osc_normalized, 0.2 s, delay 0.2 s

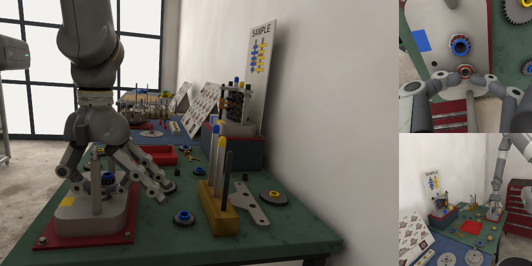R 350 -251 52, 3 -1 -100, 92 -38 3, 13, tips 0 -19 157, 30 125 157, 0 18 160, -30 124 157. Base. Camera 356 -711 300, 37 89 -25, 93 -37 8

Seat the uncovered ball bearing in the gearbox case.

[-0.004, 0.002, -0.018, 0.000, 0.000, 0.000, 0.77, 0.000, 0.000, 0.000, 0.000, 0.000, 0.000, 0.000, 0.000, 0.000, 0.000, 0.000, 0.000, 0.000, 0.000, 0.000]
